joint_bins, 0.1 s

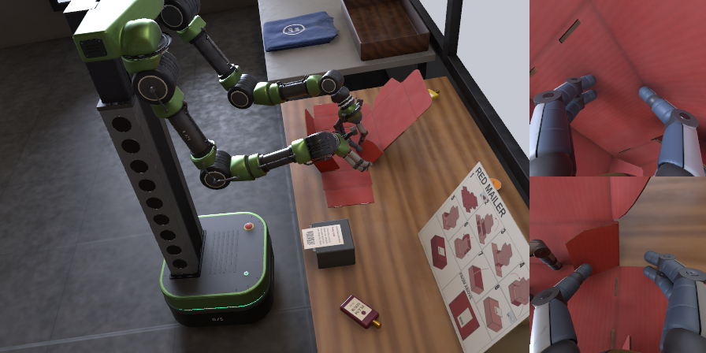R joints 0 9 97 50 -75 64, 656 -118 56, 69 15 -71, 17 -98 -4, 73, tips 0 -46 145, 12 44 146, -12 44 146. L joints -16 22 84 15 -69 155, 633 37 20, 1 2 -100, 77 -64 0, 60, tips 0 39 146, 12 -38 147, -12 -37 147. Torso joints 558. Base. Camera 518 -1466 1235, -11 74 -67, 99 2 -15

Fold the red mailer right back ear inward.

132 125 137 129 121 131 149 128 128 128 128 128 128 128 128 128 128 128 128 128 128 128 161 128 129 128 128 128 128 128 127 128 128 128 128 128
